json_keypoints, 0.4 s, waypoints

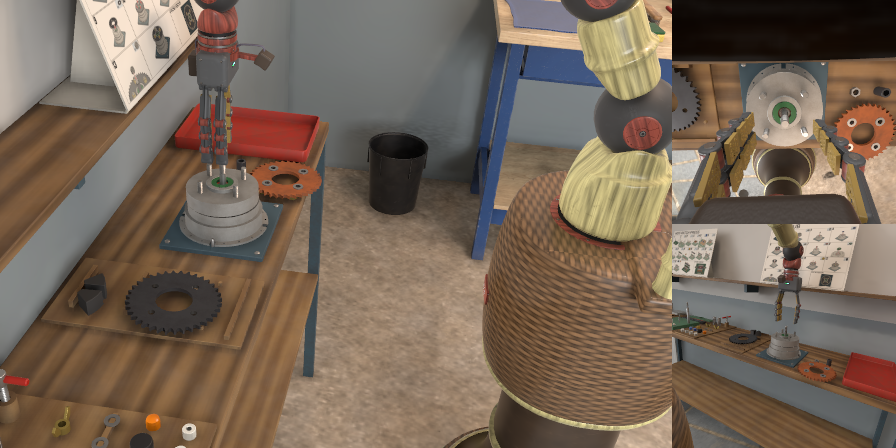R 692 -12 180, 0 -1 -100, 1 -100 1, 72. Base. Camera 373 1166 800, 7 -84 -54, -99 -12 6
{"arm": {"points": [692.0, -11.4, 300.3, 692.0, 33.6, 179.9, 693.0, -58.3, 180.7]}, "base": [0.0, 0.0, 0.000]}

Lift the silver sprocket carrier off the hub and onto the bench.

{"arm": {"points": [692.2, -12.3, 233.4, 691.6, 33.0, 113.2, 692.6, -58.9, 113.7]}, "base": [-0.1, 0.0, 0.001]}
